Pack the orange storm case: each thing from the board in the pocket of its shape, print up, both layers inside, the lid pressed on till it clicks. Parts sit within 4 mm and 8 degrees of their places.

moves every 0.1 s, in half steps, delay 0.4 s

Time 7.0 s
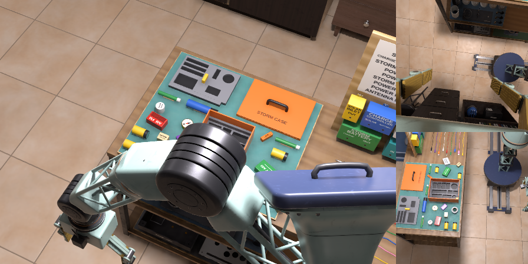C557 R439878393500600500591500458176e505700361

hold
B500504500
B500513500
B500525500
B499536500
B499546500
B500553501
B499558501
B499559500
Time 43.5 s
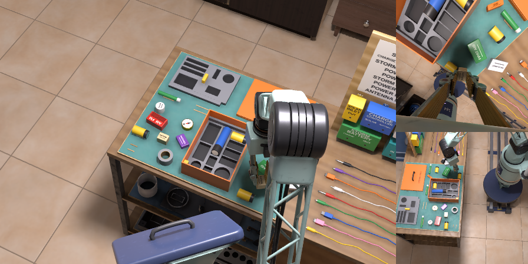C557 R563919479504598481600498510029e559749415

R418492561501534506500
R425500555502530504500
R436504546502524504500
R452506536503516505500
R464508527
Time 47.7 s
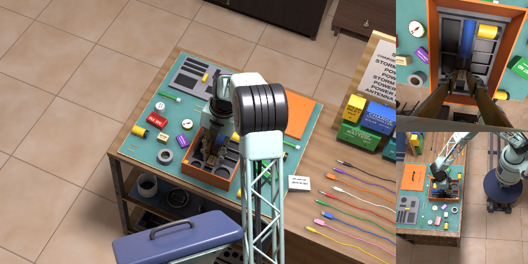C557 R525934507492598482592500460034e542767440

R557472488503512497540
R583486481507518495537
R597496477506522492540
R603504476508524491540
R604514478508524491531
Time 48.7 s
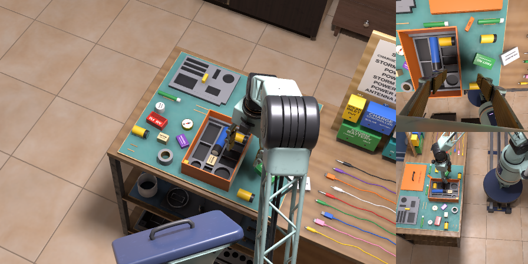C557 R555919500495600492580499440106e557753422

R524536494
R510528498
R503516500
R500508500
R500502500501500498500
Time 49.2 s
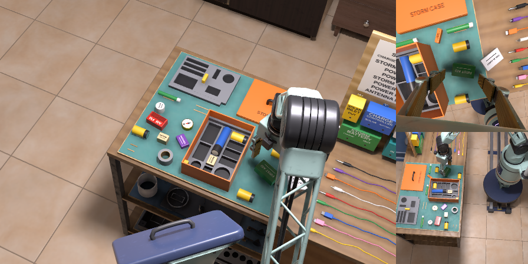C557 R575929496498600499569501427109e567754422

hold
R500500500
hold
R500506500
R500514500
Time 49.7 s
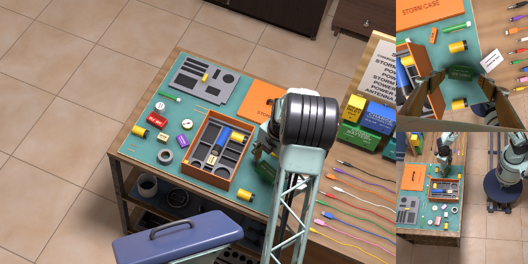C557 R577934496500600500569500427109e567755425

R500520500
R500520500
R500514500
R500510500
hold
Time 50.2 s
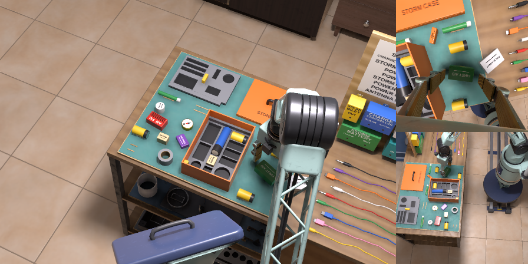C557 R577935496500600500568500427109e567756426

hold
hold
R500500500500500500470
hold
hold
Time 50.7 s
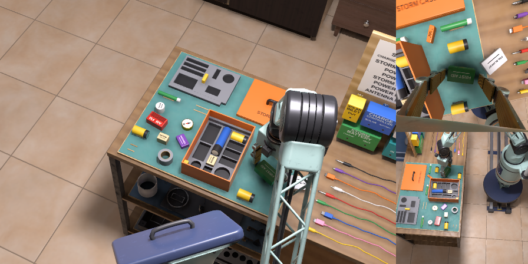C557 R577939496500600500568500427109e568758428

hold
hold
hold
hold
hold
R500490500
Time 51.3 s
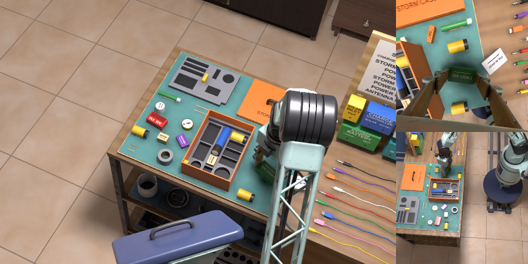C557 R576938496500600500568500427087e568758428

R500476500500502500500
R496456502500508500500
R492442506501514498500
R483434512503524500500
R472434521504532498500
R463440529504534498500
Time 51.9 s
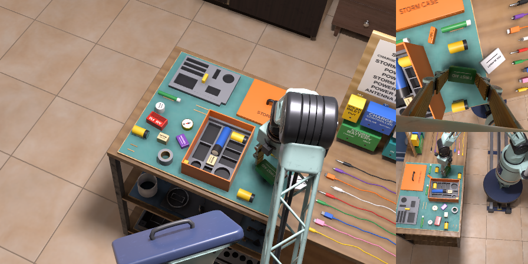C557 R576935496500600500567500426087e568756426

R455448535506536499500
R448460540507536501500
R443468541506534502500
R440474544506534502500
R439480545509534502500
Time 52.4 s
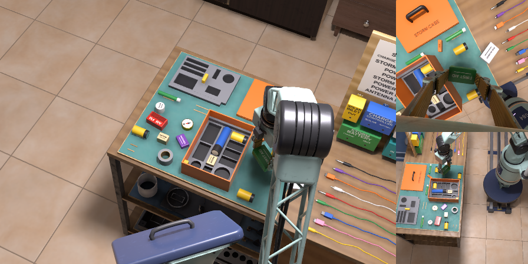C557 R569917501502600504545502411087e562750416

R439486545509536502500
R439490545509536502500
R438496547507534504500
R436502546509534505500
R438506547510534503500
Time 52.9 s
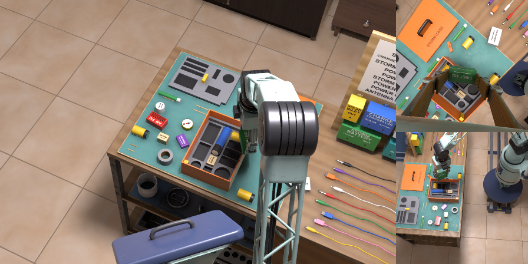C557 R553910513505600508511508401087e554749415

R439506545510534503500
R443510544509530505500
R448514537509524505500
R459516528507514504500
R471516523
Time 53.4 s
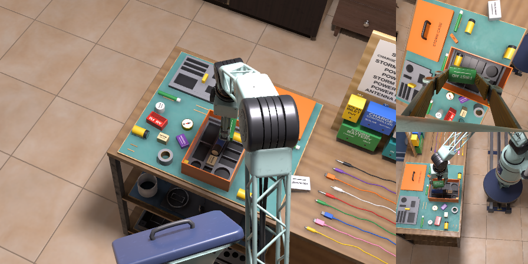C557 R536909526507599513476514404087e544754422

R483512514503502503500
R492512506
R497506500
hold
R500500500
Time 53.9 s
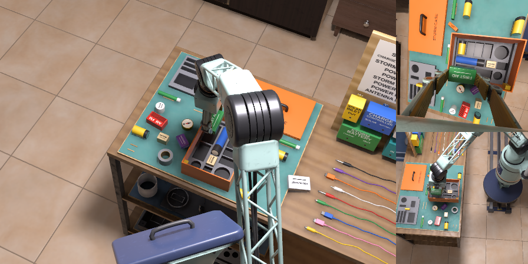C557 R524913535508598516461518410087e537759428

hold
hold
hold
R500510500
R500524500
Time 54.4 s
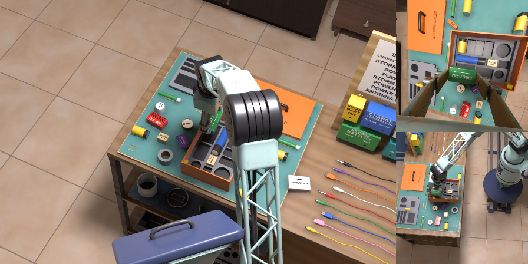C557 R523915535507598517460518410087e537759429

R500542500
R500550500
R500552500
R500544500
R500530500
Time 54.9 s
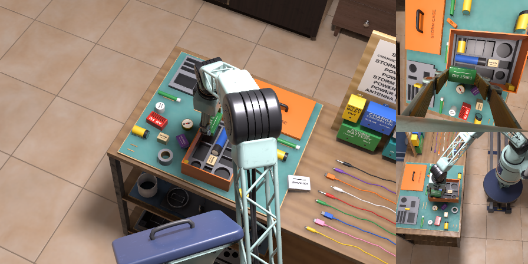C557 R523919535507598516460518410087e536761431

R500522500
R500518500
R500516500
R500514500
R500512500
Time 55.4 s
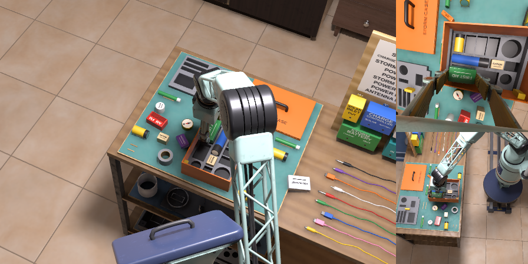C557 R523930535507598516460518410087e535766437

hold
hold
R498500499498500499500
hold
hold
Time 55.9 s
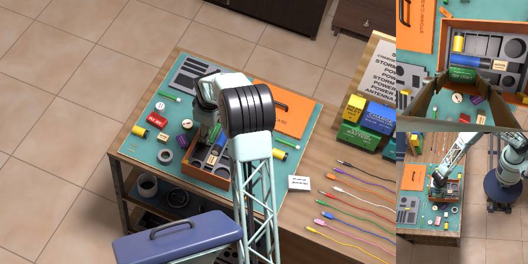C557 R524935535507598517461518410087e535768439

R500500497500500500510
R500500497499500502504
hold
hold
R500498500500500500500
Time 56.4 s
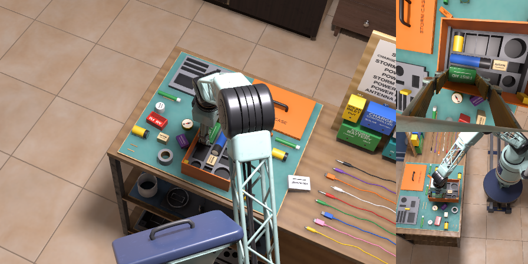C557 R523935535508598516461518410087e534768440

R502490501
R500480500
R500462500
R500448500
R501444498
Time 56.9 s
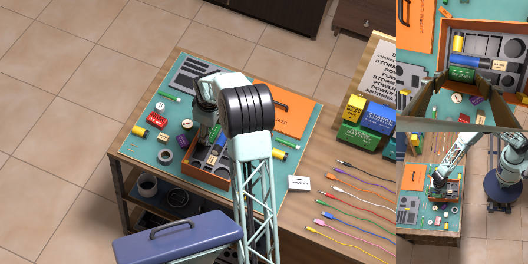C557 R523934535507598516461517410091e534768440

R499452494497500500479
R502464478496500502500
R503476459492500504460
R507490435486500504460
R508498421484500507460
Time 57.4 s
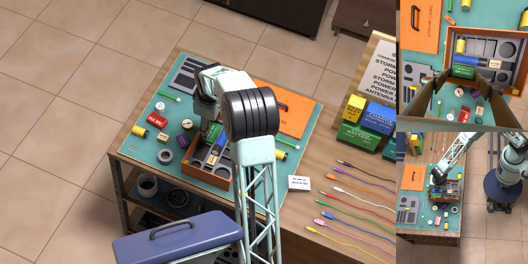C557 R524922535507598516461518410091e536763434

R508506421484500507460
R509510430484500507471
R505514447486500504500
R504514464490500502500
R501514480
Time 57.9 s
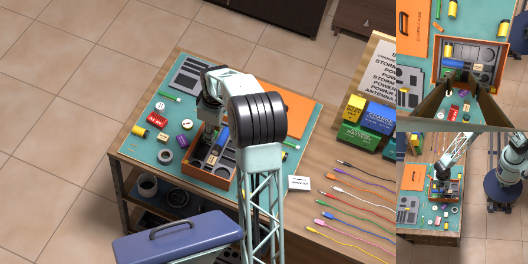C557 R525918519503600507460508409035e539757426

R502510491
hold
hold
hold
R498512499
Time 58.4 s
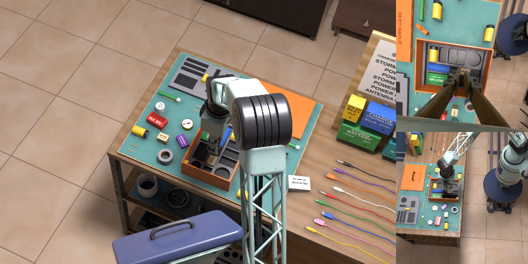C557 R526921508500600501460501408014e541755424

R498524499
R498536499
R498538499
R498532499
R498522499
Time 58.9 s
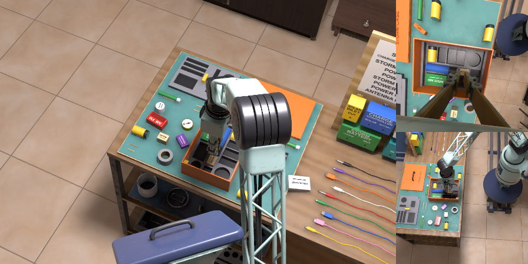C557 R526923508500600500460500408014e540756425

R500514500
R500510500
R500506500
hold
R502500504
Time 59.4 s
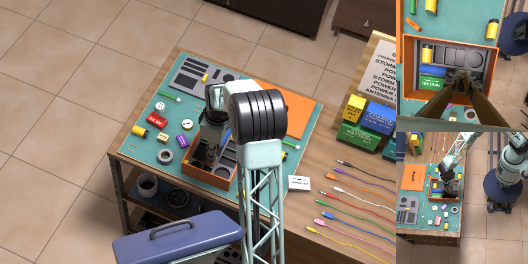C557 R526932508500600499460499408013e539759430

R503500505
R503500505
R502500507
hold
hold
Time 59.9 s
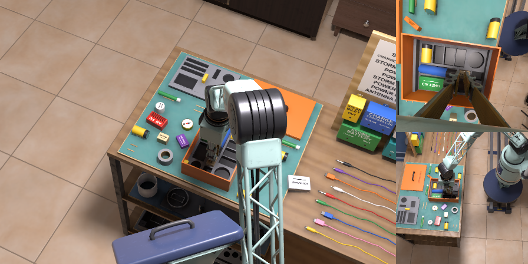C557 R526933508500600500460500408014e539760431

hold
R498498496
R496498492
R498498493
hold
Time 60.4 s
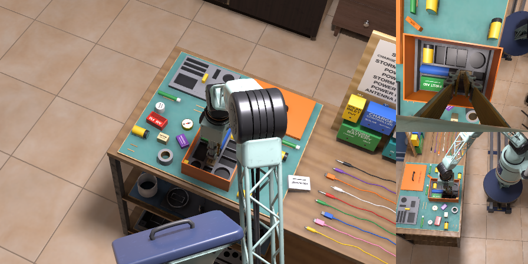C557 R526933509500600500460500408014e540761432

hold
R500490500
R500478500
R500460500
R496452502
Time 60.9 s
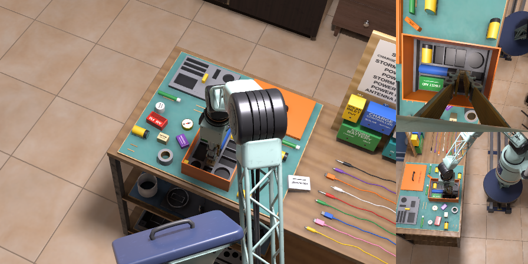C557 R526932508500600500460500408014e539760431

R482458506
R464472515498500499506
R441486527
R422494534499500502522
R408502538
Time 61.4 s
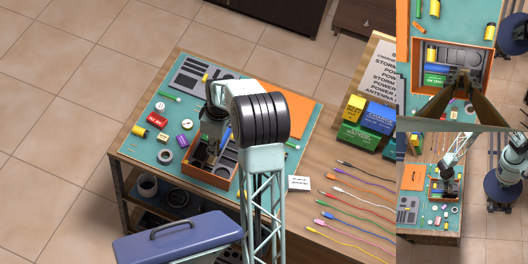C557 R525923508500600500460500408013e540757426

R404508540502500501522
R403514542
R406514541502502501509
R406516541
R404520540
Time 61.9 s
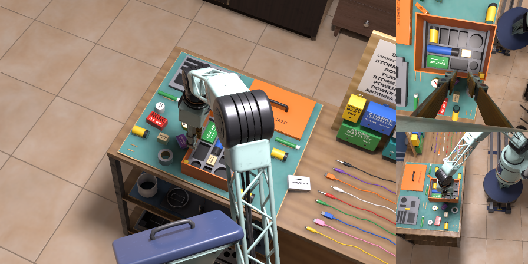C557 R506920517500600499460499408039e531760429

R407522540
R408524538
R415524536
R426526532
R444524526
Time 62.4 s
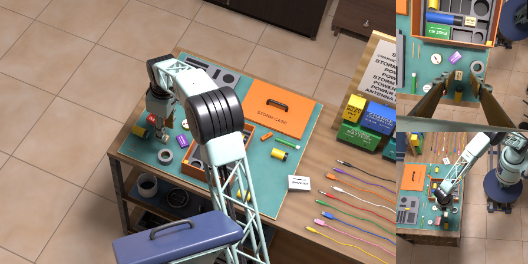C557 R479925528502600498459499409053e516771438

R462520518
R480514509
R490510502
R499508502
hold
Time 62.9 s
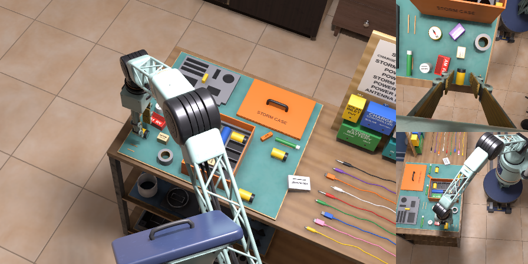C557 R459931536502600498459499409053e503784446

hold
hold
R500510503
R500522503
R500530503
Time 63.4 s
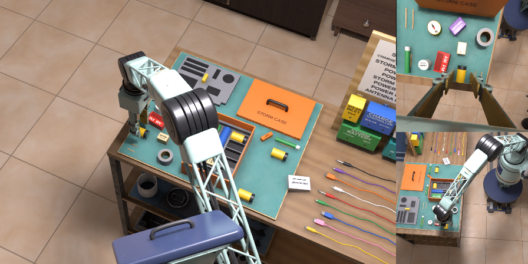C557 R457933537500600500459500409053e501786447

R502530501
R502524501
R500516500
hold
hold
